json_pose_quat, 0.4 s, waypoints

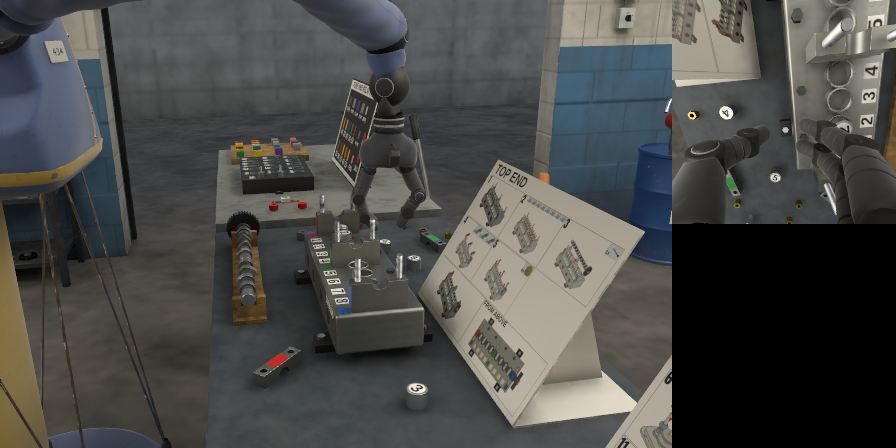R 789 -192 137, 0 1 -100, -99 10 1, 35, tips 0 -30 177, 15 28 178, -15 28 178. Base. Camera 561 -1335 513, 10 94 -31, 99 -11 -2
{"arm": {"position": [0.789, -0.192, 0.137], "rotation": [0.000, -0.670, 0.742, 0.004], "gripper": 0.035, "thumb": [0.000, -0.030, 0.177], "index": [0.015, 0.028, 0.178], "middle": [-0.015, 0.028, 0.178]}, "base": [0.000, 0.000, 0.000]}

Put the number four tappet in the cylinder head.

{"arm": {"position": [0.919, -0.200, 0.071], "rotation": [0.001, -0.577, 0.817, 0.000], "thumb": [0.000, -0.029, 0.177]}}
